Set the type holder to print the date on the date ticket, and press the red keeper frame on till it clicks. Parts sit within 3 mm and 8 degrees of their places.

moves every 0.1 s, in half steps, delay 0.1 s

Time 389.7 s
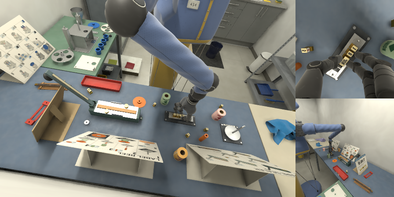C555 R579693353499600501460499592023t500482677i515539678m485514678e491545357

Rt500495500m500503500
Rt500495501m500504500
Rm500504500
Rm500504500
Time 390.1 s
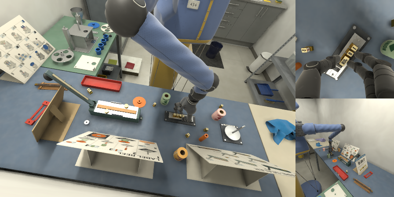C555 R579693353499600501460499592031t500476676i515539678m485518678e491545357

hold
hold
hold
R507476504
R517454511500502500500
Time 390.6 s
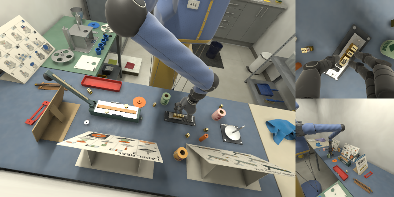C555 R579693353499600501460498592034t500474677i515539678m485522678e491544357

R552450527500504500500e531474494
R589460543500508500500e570486484
R613472552500512500500e594500479
R619480555500514500500e604508480
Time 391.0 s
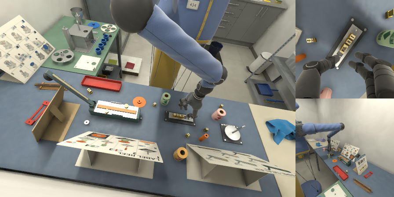C555 R588684358500600501463499593034t500474677i515539678m485522678e498540355

R619486558500516500500e607512483
R616486558500516500500
R615484559499516499500
R618486559499518499500
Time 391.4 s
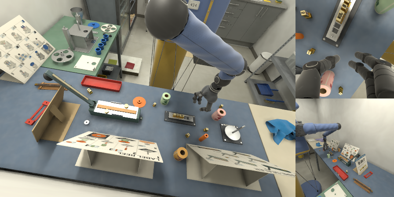C555 R613681369499600501474499597034t500474677i515539678m485522678e521541352

R619488555499518499500e616514503
R623492548500516500500
R621502535500514500500
R618514521499514499500
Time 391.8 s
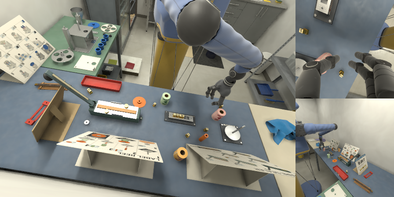C555 R637679380500600501486499599034t500474677i515539678m485522678e546544352

R602524503499512499500
R583528494499508499500e571528515
R554530490499504499500
R530526495
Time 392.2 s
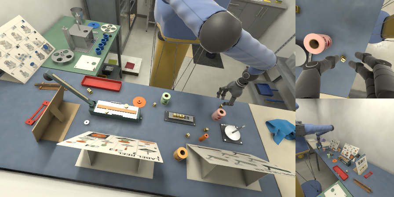C555 R659683382499600501495499600034t500474677i515539678m485522678e565551355

R513514498
hold
R499500501
hold
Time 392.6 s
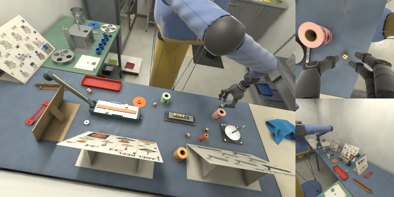C555 R663687381500600500495500600034t500474677i515539678m485522678e569554356

hold
hold
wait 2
R499498501
hold
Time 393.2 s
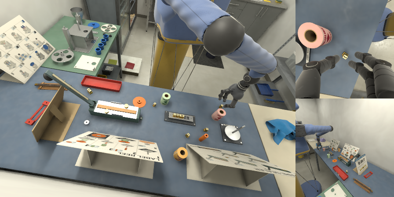C555 R663687381500600500495500600034t500474677i515539678m485522678e569554356

hold
hold
R503518506500506500500
R504538510500510500500
R504546510
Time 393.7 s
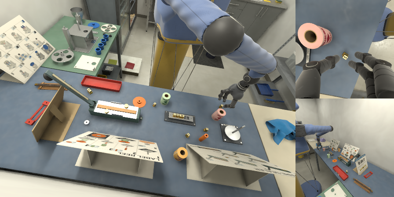C555 R663689381500600500497500600034t500474677i515539678m485522678e569555356

R503536506
R500520503
R499506501
hold
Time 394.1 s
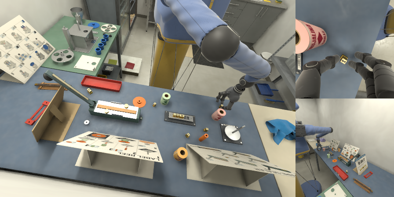C555 R663697382500600500500500600034t500474677i515539678m485522678e570561357

hold
R501498501t500505500m500496500
hold
Rt500506500m500495500
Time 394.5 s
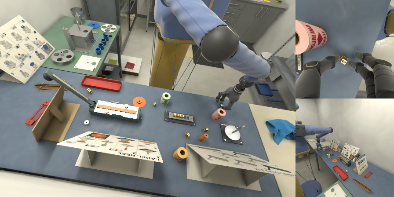C555 R663697382500600500500500600032t500475677i515539678m485521678e570561357

Rt500504500m500495500
Rm500495499
Rm500494499
Rm500494498
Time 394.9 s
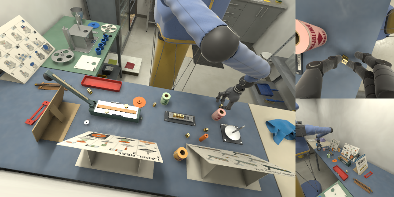C555 R663697382500600500500500600023t500481677i515539678m485515678e570561357

Rt500502500m500493498
Rt500503499m500492497
Rt500504498
Rt500505498m500493497
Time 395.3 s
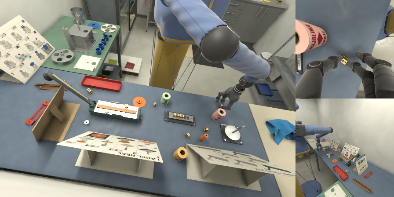C555 R663697382500600500500500600022t500481677i515539678m485513677e570561357

Rt500506497
hold
R500492503
R500486503
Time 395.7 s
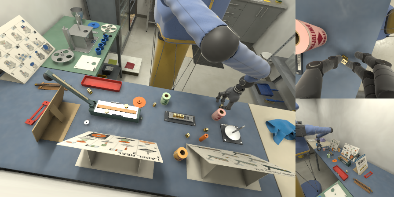C555 R663697382500600500500500600022t500482676i515539678m485513677e570561357

R501478501
R501472501
R500468503
R500470503
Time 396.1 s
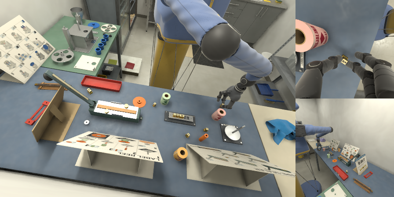C555 R663693382500600500500500600021t500482676i515539678m485513677e570559356

R500480503
hold
R501498501
hold
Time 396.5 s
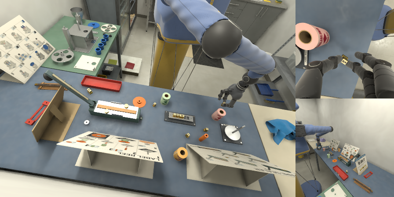C555 R663689382500600500500500600021t500482676i515539678m485513677e569557356

R501494501
R497476503
R487454499500498500500e484464496
R453446491500492500500
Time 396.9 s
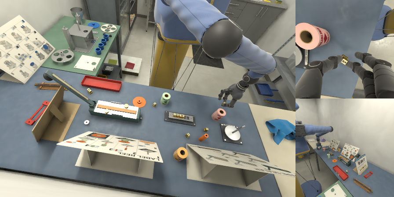C555 R663688382500600500500500600021t500482676i515539678m485513677e569556356

R418448485500488500500
R391464479501486501500
R383468472503482500500
R380482466503480500500e380470490
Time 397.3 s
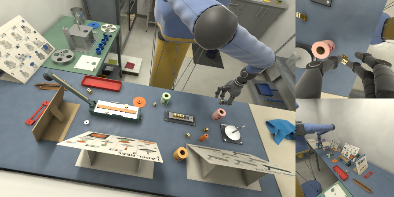C555 R648678379500600500492500600021t500482676i515539678m485513677e554546353

R383490461501480501500e385472496
R386500455503480503500e390482500
R391502449503480503500e393486503
R391510449501480501500e391492507
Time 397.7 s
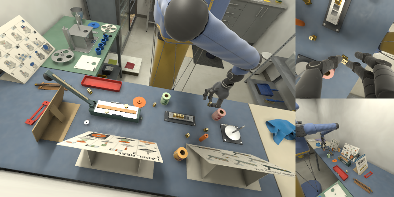C555 R623676370500600501478499597021t500482676i515539678m485513677e529540352

R390508448501482501500e393490511
R391508449501484501500e396492514
R400510452501486501500e407494517
R416522461501490501500
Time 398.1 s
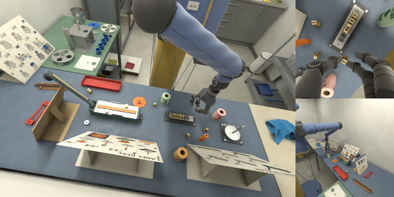C555 R600678359500600502465498594021t500482676i515539678m485513677e507538354

R437532470499494501500
R466536484
R490532496
R501520501
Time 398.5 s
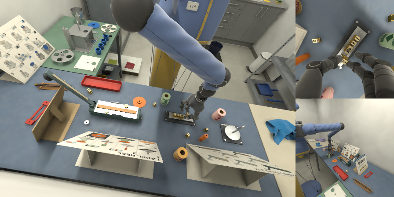C555 R586686352500600503460498592021t500482676i515539678m485513677e496542356

R503506503500500500500
hold
R500496503
hold
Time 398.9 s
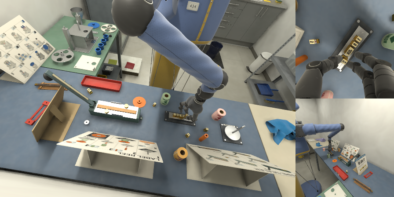C555 R586688352500600503460497592021t500482676i515539678m485513677e496543356

hold
R504496501
hold
hold
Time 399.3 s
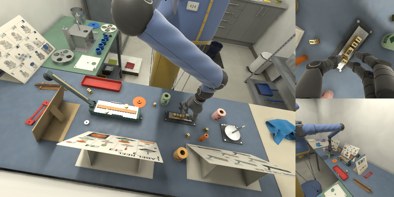C555 R586688352500600503460497592021t500482676i515539678m485513677e496543356

hold
R501502501
R501506501
R501506501
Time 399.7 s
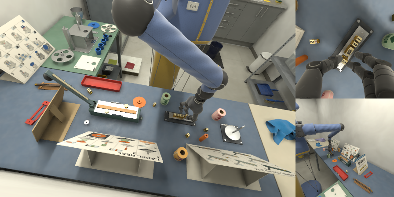C555 R586688352500600503460497592021t500482676i515539678m485513677e496543356

R503504503
R503502503
R503502503
R503502503
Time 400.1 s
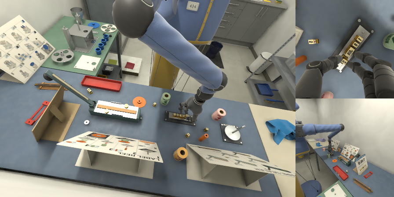C555 R586689352500600503460497592021t500482676i515539678m485513677e496544355

R503502503
R501504501
R501504501
hold
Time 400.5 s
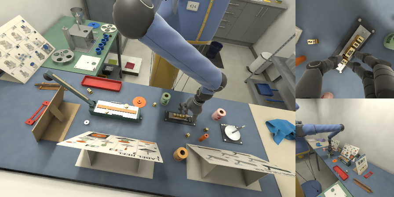C555 R586690352500600503460497592021t500482676i515539678m485513677e496545355

hold
R502478504t500499502m500494499e504484501
R503458514
R514458549m500493498
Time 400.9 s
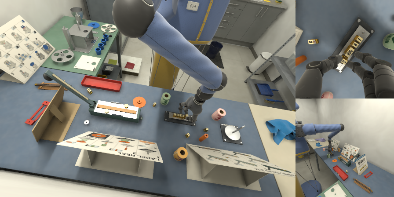C555 R586687353500600503460498592023t500480678i515539678m485512677e496541356

R522478587t500504500m500493497
R525504604t500507498m500493497
R525526598t500509496m500493497e535528489
R519544570e537542491
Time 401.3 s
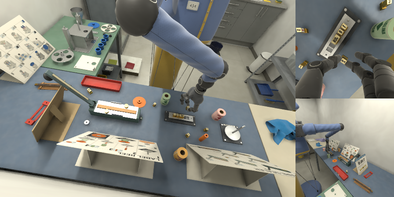C555 R591687372500600502460498592022t500481678i515539678m485511677e501544354

R512554539e524546492
R503548517t500500499m500493497e508546497
R500532506
R500516503500500500500t500501499
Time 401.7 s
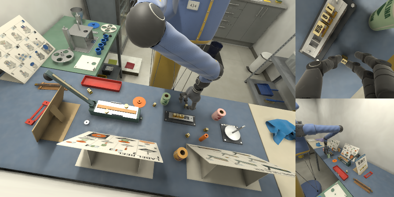C555 R592697377499600503460497592023t500480677i515539678m485511677e504552353

Rt500504499m500493497
Rt500507499m500493497
Rt500508499
Rt500498499m500503500
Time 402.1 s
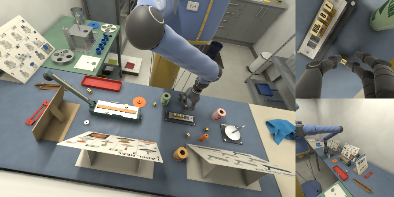C555 R592697377499600503460497592022t500481677i515539678m485511677e505552353

Rm500503499
Rt500497498m500503499
Rt500497498m500503499
Rt500495501m500504500
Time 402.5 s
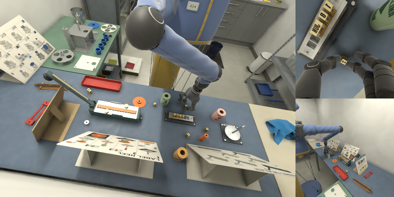C555 R592697377499600503460497592026t500478676i515539678m485514676e505552353

Rm500506501
Rm500507502
hold
hold
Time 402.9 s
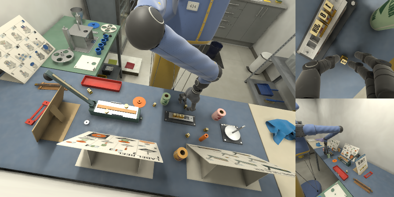C555 R592697377499600503460497592034t500474677i515539678m485521677e505552353

hold
R501496501497496500500
R501494499494492497500
hold
hold
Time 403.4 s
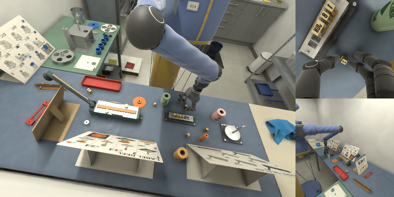C555 R592697376500600501457499590035t500474677i515539678m485523678e504552353

hold
hold
R503496503t500505500m500497501
Rm500496500
Rt500506500m500495500
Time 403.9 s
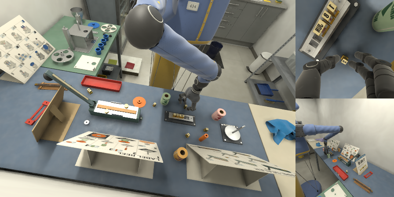C555 R592697376501600500457500590032t500476677i515539678m485521678e504552353

Rt500505500m500494499
Rm500494499
Rm500494499
Rm500494499
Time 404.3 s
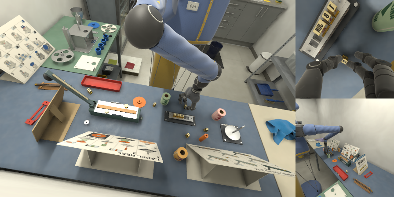C555 R592697376501600500457500590023t500481677i515539678m485515677e504552353

Rt500501499m500494498
Rt500502499m500493498
Rt500503499m500492497
Rt500505498
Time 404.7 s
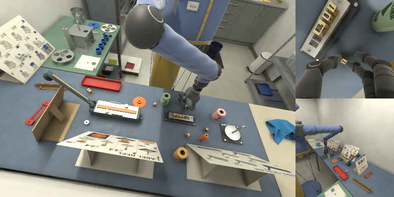C555 R592697376500600500457500590023t500481677i515539678m485512677e504552353

Rt500506498
Rt500507498m500493497
R501494501
R501488501
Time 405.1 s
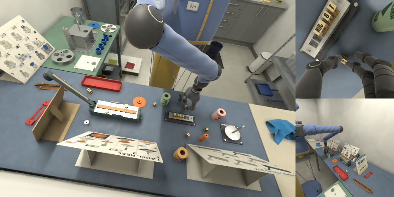C555 R592697376500600500457500590022t500482677i515539678m485512677e504552353

R501478501
R503470503
R503466503
R500470503
